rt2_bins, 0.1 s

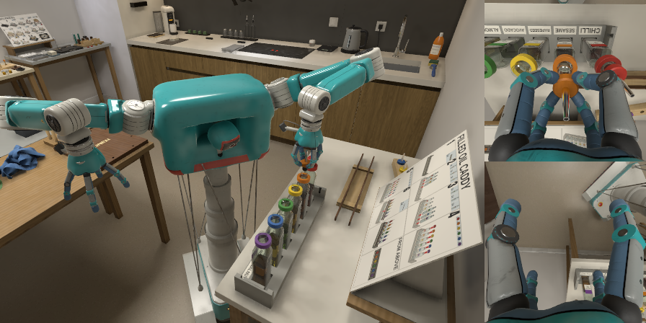R 331 -393 1140, 0 0 -100, 0 100 0, 126, tips 0 -73 123, 72 0 123, 0 72 123, -72 0 123. L 349 225 1098, -1 0 -100, -100 5 1, 26, tips 0 20 122, 20 0 123, 0 -19 122, -20 0 122. Base. Camera 1010 -206 1627, -78 25 -57, 32 95 -2

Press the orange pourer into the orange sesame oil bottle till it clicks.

0 128 128 128 128 128 128 0 128 128 128 128 128 128 128 128 128 128 128 128 128 127 127 128 128 128 232 128 128 128 128 128 128 128 128 128 128 128 128 128 128 128
